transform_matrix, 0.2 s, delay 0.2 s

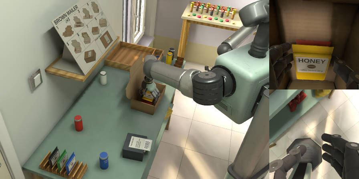R 371 -202 974, 26 1 -97, 0 -100 -1, 31, tips 0 -25 145, 23 24 147, 0 24 147, -23 23 147. L 635 43 840, 7 -10 -99, 86 51 1, 70, tips 0 41 147, 23 -54 147, 0 -47 147, -23 -55 147. Base. Camera -415 946 2023, 62 -47 -63, -57 -82 4
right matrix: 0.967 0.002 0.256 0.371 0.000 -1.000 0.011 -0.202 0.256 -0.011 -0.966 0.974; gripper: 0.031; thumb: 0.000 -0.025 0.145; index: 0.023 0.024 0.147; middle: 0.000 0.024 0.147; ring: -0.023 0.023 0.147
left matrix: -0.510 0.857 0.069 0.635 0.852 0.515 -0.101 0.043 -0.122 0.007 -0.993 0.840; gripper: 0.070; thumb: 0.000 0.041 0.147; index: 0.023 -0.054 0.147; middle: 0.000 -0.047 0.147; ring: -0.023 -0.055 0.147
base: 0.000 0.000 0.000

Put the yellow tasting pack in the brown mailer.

right matrix: 0.967 0.003 0.256 0.371 0.000 -1.000 0.011 -0.202 0.256 -0.011 -0.967 0.974; thumb: 0.000 -0.025 0.144; index: 0.023 0.023 0.147; ring: -0.023 0.024 0.147
left matrix: -0.510 0.857 0.068 0.635 0.852 0.515 -0.101 0.043 -0.121 0.007 -0.993 0.840; gripper: 0.088; thumb: 0.000 0.051 0.146; index: 0.023 -0.055 0.147; middle: 0.000 -0.054 0.147
